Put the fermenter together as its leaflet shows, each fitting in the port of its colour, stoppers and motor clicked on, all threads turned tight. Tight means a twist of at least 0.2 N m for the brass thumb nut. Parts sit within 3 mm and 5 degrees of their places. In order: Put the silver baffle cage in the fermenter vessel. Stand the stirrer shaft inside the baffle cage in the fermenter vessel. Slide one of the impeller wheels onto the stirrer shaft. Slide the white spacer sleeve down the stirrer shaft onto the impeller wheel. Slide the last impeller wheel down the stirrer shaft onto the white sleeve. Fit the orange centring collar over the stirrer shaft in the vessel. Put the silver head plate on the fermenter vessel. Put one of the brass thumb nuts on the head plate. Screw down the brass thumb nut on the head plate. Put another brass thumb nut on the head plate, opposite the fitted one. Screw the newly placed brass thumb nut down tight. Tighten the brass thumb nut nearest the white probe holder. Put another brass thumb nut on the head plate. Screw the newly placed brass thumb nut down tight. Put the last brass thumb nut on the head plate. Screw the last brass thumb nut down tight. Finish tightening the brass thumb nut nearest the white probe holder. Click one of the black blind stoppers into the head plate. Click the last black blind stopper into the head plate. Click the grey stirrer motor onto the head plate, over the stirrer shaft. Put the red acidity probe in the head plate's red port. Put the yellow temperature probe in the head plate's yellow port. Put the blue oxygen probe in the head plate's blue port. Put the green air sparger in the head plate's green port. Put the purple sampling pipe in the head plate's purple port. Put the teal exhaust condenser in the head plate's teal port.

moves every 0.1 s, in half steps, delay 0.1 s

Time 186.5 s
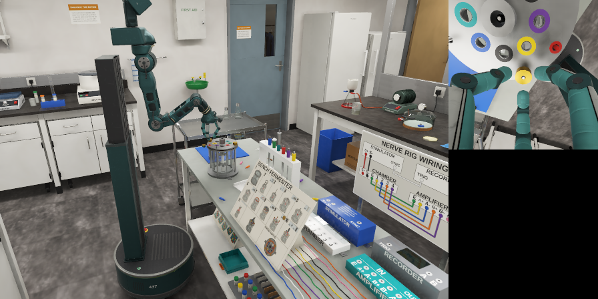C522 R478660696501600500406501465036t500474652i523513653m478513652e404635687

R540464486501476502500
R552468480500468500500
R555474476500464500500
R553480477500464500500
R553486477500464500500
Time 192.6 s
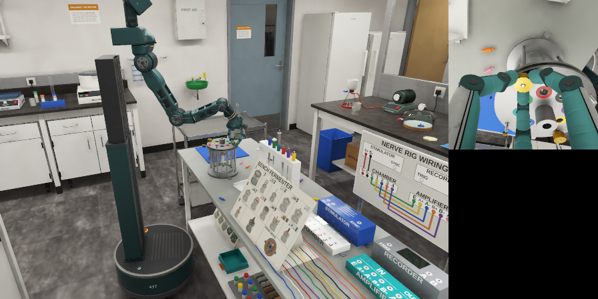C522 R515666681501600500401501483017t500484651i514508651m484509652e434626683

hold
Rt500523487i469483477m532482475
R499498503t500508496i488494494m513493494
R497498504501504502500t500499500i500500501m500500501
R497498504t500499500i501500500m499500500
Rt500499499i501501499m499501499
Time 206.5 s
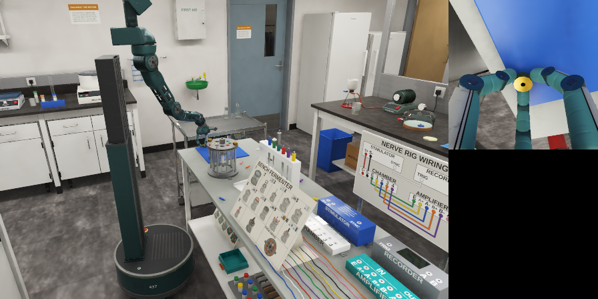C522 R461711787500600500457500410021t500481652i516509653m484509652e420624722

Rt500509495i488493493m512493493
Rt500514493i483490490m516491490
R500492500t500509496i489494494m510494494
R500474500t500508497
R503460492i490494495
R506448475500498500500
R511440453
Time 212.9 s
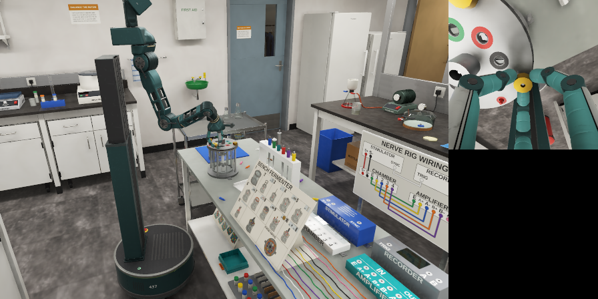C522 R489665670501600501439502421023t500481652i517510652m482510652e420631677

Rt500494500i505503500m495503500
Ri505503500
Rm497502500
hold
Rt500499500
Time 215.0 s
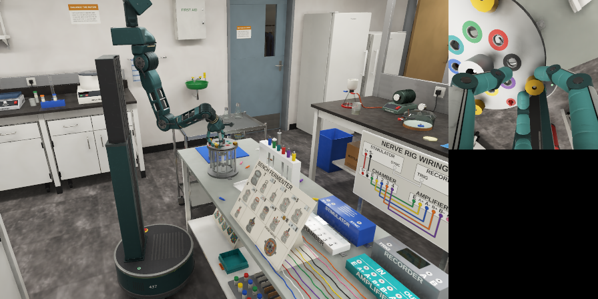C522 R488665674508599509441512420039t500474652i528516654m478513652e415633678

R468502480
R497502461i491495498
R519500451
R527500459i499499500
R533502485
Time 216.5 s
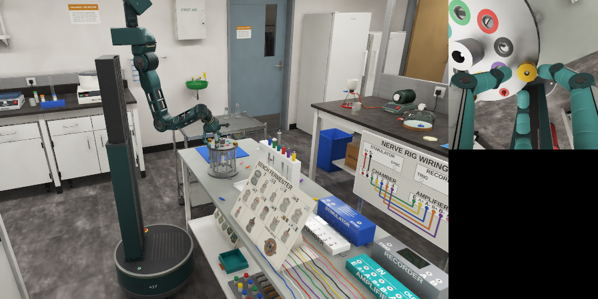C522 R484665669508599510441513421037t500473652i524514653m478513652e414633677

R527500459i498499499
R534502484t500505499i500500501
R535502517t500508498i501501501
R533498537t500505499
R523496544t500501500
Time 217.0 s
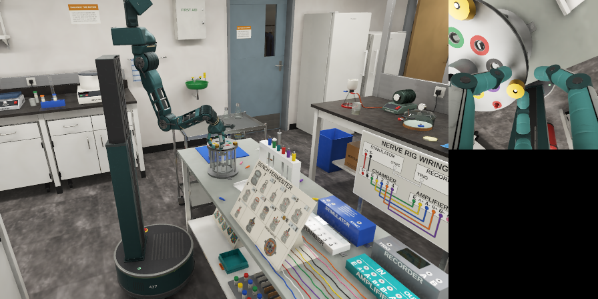C522 R492665668506599510440512421040t500474652i523513653m472516654e421631675

R497500537
R468502522m509495497
R450502511t500499500
R451500499m501499500
R469502477i494497498
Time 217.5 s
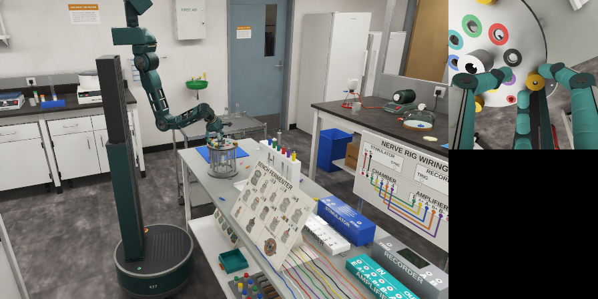C522 R486665673508599509441512420041t500474652i530518655m479512652e414633679

R495502462i490494497m499501501
R517500452
R527500459i499499500
R535502486t500505499
R535502517t500509498
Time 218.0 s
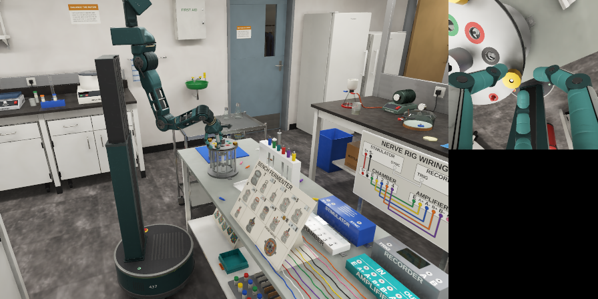C522 R489665666507599510441512420037t500471653i522513652m478513653e419631675

R533498537t500505499
R523498544t500501500
R497500537t500499500m506496498
R468502522m509495497
R450502511
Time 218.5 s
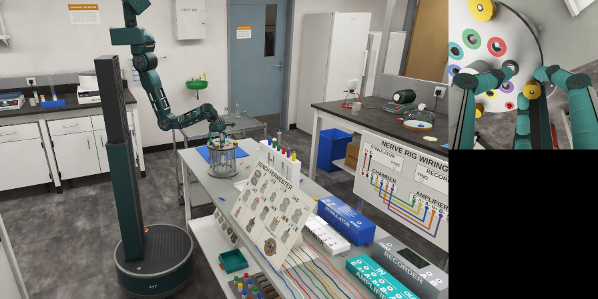C522 R490665674507599509441512421036t500474652i522513652m477513653e418632678

R449500500m501499500
R467502478
R495502462i491495497
R520500453i494496498m499500500
R526502461i498499499
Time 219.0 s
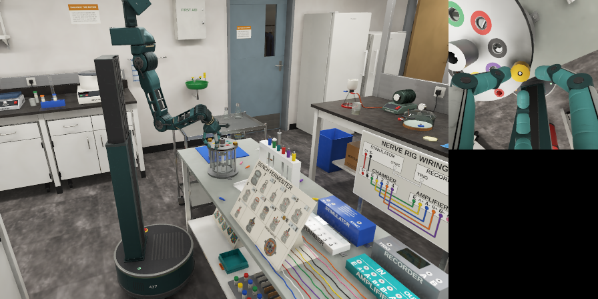C522 R485665668508599510441513420038t500469654i522513652m478513652e416632676

R523502493i501500500
R512502525t500508498
R502498528
R496498515t500501500
Rt500499500
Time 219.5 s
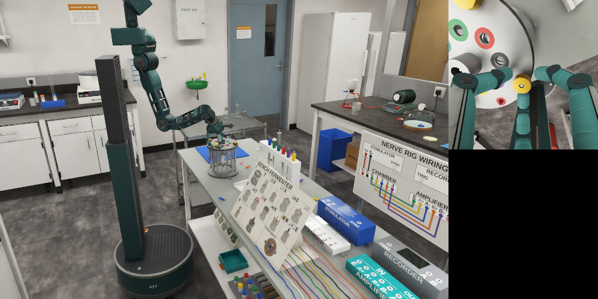C522 R488665670507599510440512421035t500475652i523513652m477513652e417632677

hold
hold
hold
R501500497
R501500497
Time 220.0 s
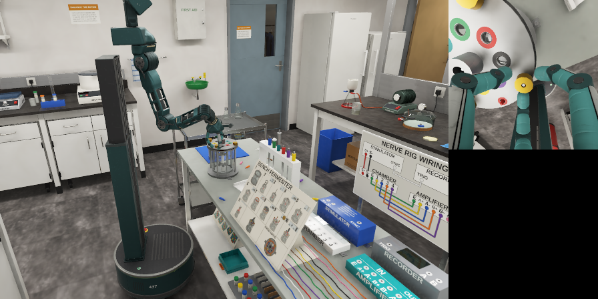C522 R489666670507599510440512421036t500474652i523513652m477513652e417632677

hold
hold
R510500493
R521500488
R529500506
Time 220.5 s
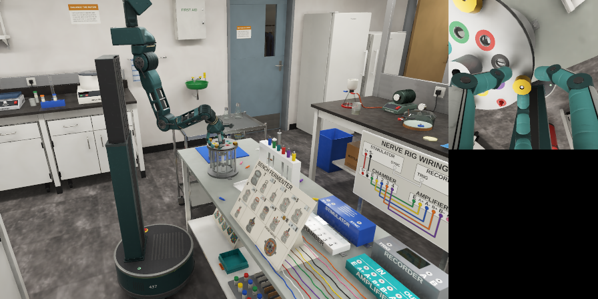C522 R491666669507599510440512421037t500474652i523513652m476514653e419631676

R529498528
R501500530m506497499
R470502521m509495498
R450502511m508495498
R446500503m502499499
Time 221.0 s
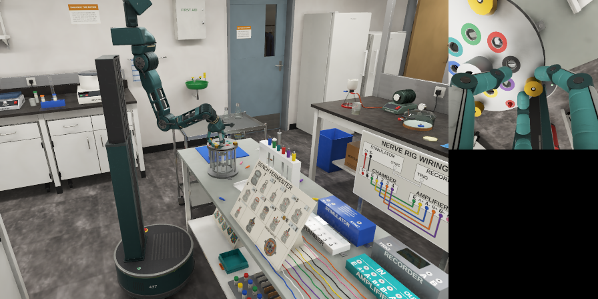C522 R488665674508599509441512420038t500474652i526515653m478513652e416633678

R467502482m499500500
R496502464i491495498
R519500451i493496499
R527500454i498499500
R534502482
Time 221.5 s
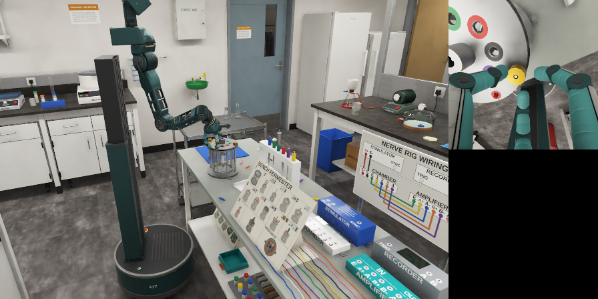C522 R487665666508599510441513420039t500467654i522512652m478513652e418632675

R533502518t500508498i501501500
R531498538
R526498545t500501500
R501500539
R474502524m509495498
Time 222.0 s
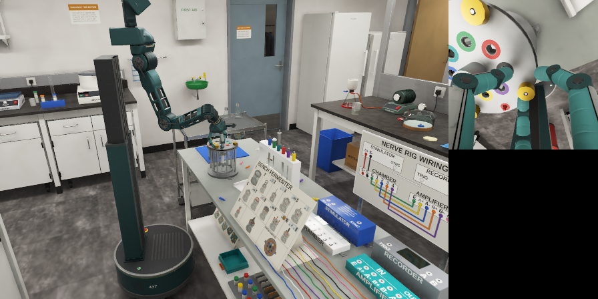C522 R492665672507599510441512420039t500474652i523513652m473516653e420631677

R452504511t500499500m507496498
R447500501m502499500
R464502480
R493502461i491495498m499501501
R517500452i493496498
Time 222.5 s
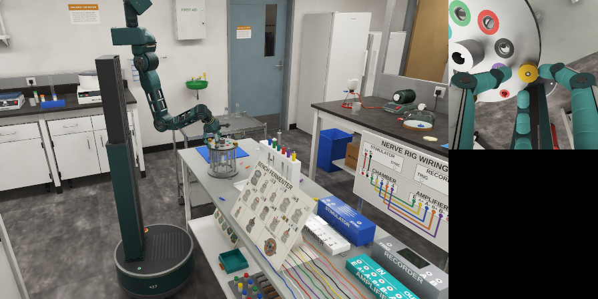C522 R484666669508599510441513421037t500473652i524514653m478513652e414633678

R528500456i498499500
R534502482t500505499
R534502515t500508498
R531498538i501500500
R527496547t500501500
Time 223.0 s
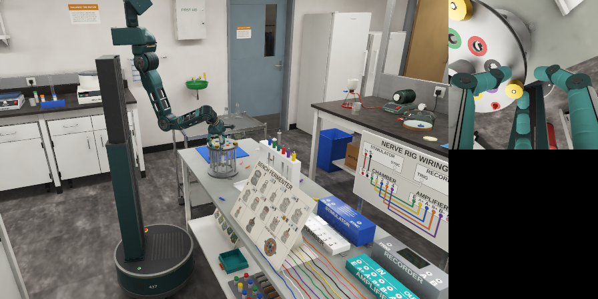C522 R492666666507599509440511420039t500474652i522513653m473516654e421631675

R501500553m505497498
R473500555m507496498
R457502554m509495497
R452502529m504498499
R468500489m501500500
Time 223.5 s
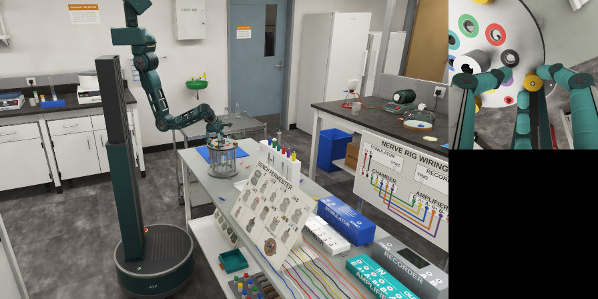C522 R487665675508599508441512420043t500474652i533519655m479512652e414633679

R491504453i488493497m499501500
R513502439i486492496
R524500447i494497498m499501500
R531502485i499500500
R533502522t500509497i502501501
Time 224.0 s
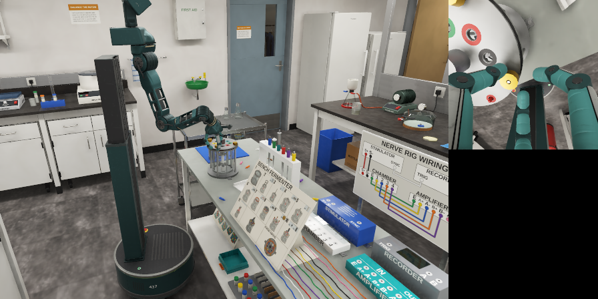C522 R489666665507599510441512420036t500471653i521512651m477513652e419631675

R533498542t500505498
R527498543t500501500
R501502535m506496499
R472502520t500499501m509495499
R452502511t500499500m507496498
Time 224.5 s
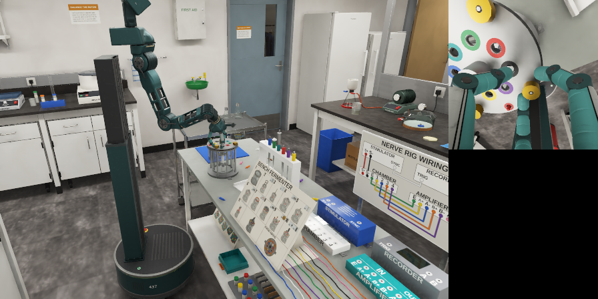C522 R490666673507599510440512421036t500474652i522513652m476514653e418632678

R449500504m502499500
R465502483m499500500
R493502461i491495498
R516500450i492495498
R527500454i498499499
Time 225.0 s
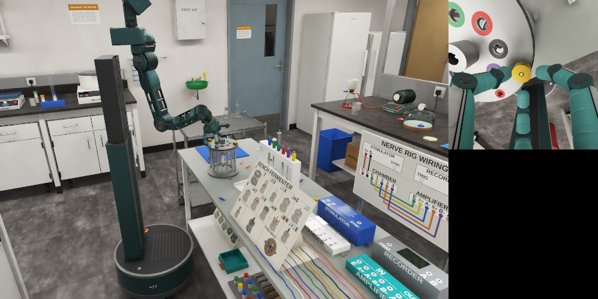C522 R485665668508599510441513420038t500469653i522513652m478513652e416632676

R534502482t500505499
R535502517t500508498i501501500
R532498540
R526498545t500501500
R501502539t500499500
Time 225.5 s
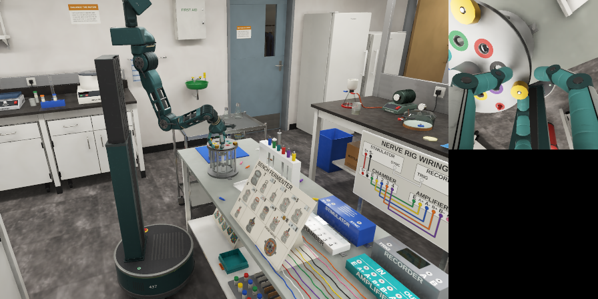C522 R493665670506599510441512420040t500475652i522513652m470517654e421631676

R474504524m509495498
R452502511t500499500m507496498
R450500502m502499499
R478502486m499500500
R512502474i491495498
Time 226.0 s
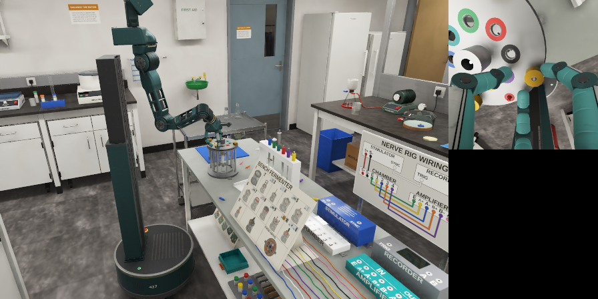C522 R486666672508599510441512420039t500474652i528516654m479512652e414633679

R525500482i492495498
R515500495i497498499
Ri500500501
Ri501501500
hold
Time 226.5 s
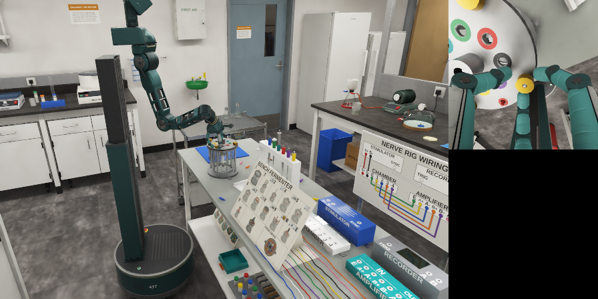C522 R489666670507599510440512421035t500474652i522513653m478513652e417632677

Ri501500500
R498500501
R496500502
hold
hold
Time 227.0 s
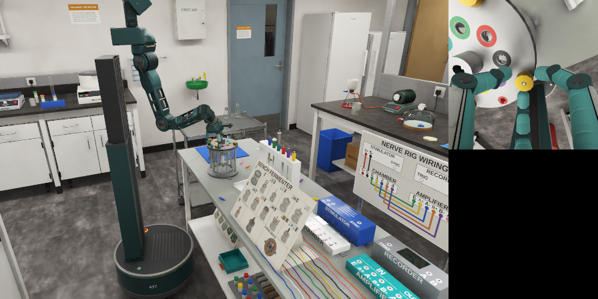C522 R488666670507599510440512421036t500474652i523513652m478513652e417632677

R488498494
R480498485
R490500469
R511502462
R526502485t500505499
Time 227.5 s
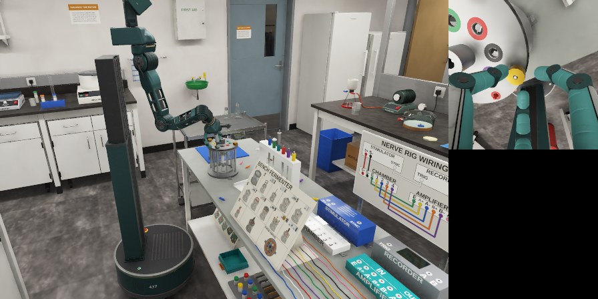C522 R487665666508599510441513420041t500466654i523513652m478513652e417632675

R533502518t500509498
R534500539t500507498
R527498543t500501500
R501500535
R471502523m508495499
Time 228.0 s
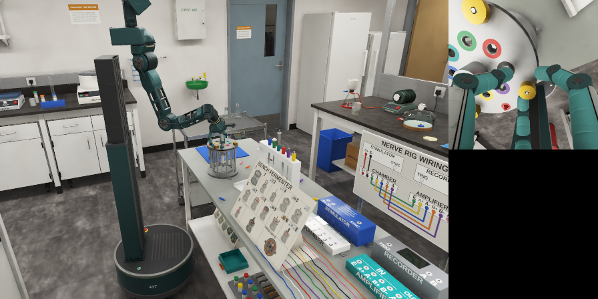C522 R492665672507599510441512420038t500475652i523513652m474515653e420631677

R450502511t500499500m505497499
R450500502m501499500
R478502486i494497498
R513502476499498503500i489494497
R525500484488482508500i491495497
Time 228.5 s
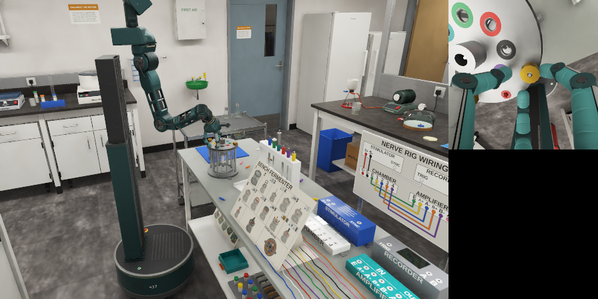C522 R486665671507599509441512420036t500474652i524514653m478513652e416633678

R519500498480470514500i497498499
R510500502485476511500i501500500
Ri502501501
hold
R496498500499500498500
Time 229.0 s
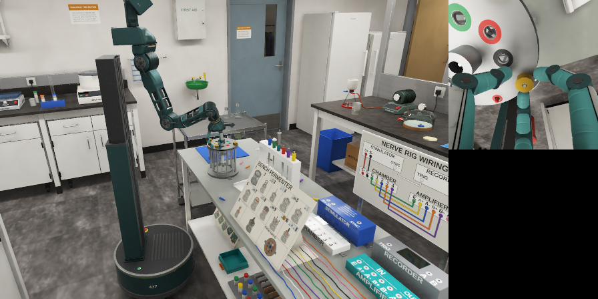C522 R488666670500600500454500411035t500474652i522513652m478513652e422630677

hold
hold
hold
hold
R502500499
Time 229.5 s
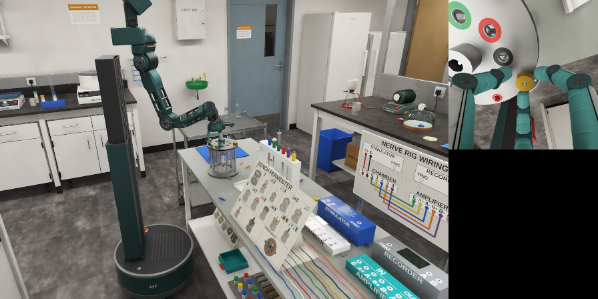C522 R488666670500600500454500411035t500474652i522513652m478513652e422631677

R502502499
hold
hold
R501500502
hold
